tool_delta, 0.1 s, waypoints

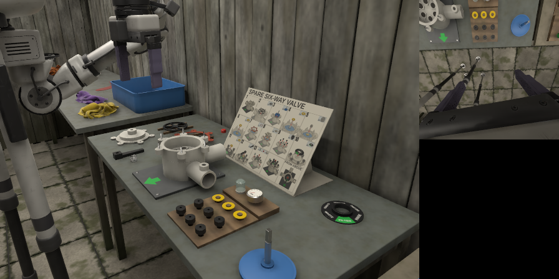R -148 117 657, 0 100 0, 69 0 -72, 110. Base. Camera 1310, -1 37 93, 100 3 0

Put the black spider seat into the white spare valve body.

R499501500 B571515472
